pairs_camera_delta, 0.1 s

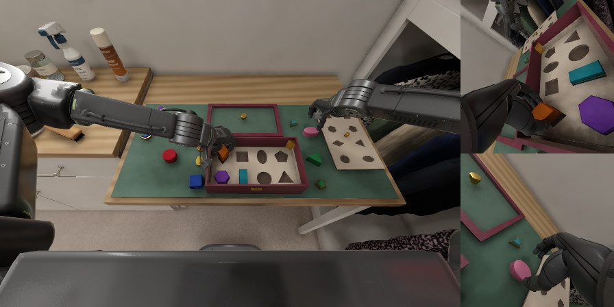R 297 -112 603, 12 53 84, -9 -84 54, 45, tips 12 11 105, 20 68 105, 6 68 105, -9 34 55, -18 33 50. L -23 -10 569, -7 43 90, -84 45 -29, 29, tips 13 -17 104, 19 -59 105, 5 -59 105, -9 -35 47, -18 -35 43. Base. Head 0 57. Camera 538, 0 -54 -84

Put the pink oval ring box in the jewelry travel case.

R: position x=+10 y=+5 z=+20 rotation rx=+0.5 ry=+3.9 rz=+3.8 grip=-1 thumb thumb_x=+0 thumb_y=+0 thumb_z=+0 index index_x=+0 index_y=+0 index_z=+0 middle middle_x=+0 middle_y=+0 middle_z=+0 ring ring_x=+0 ring_y=+0 ring_z=-1 little little_x=+0 little_y=+0 little_z=+0 | L: position x=+0 y=+5 z=+7 rotation rx=+0.0 ry=+0.3 rz=+0.1 grip=-15 thumb thumb_x=-1 thumb_y=-12 thumb_z=-3 index index_x=+0 index_y=+4 index_z=-1 middle middle_x=+0 middle_y=+6 middle_z=-2 ring ring_x=+0 ring_y=-1 ring_z=+0 little little_x=+0 little_y=-1 little_z=-1 | base forward=+0 left=+0 turn_left=+0.0
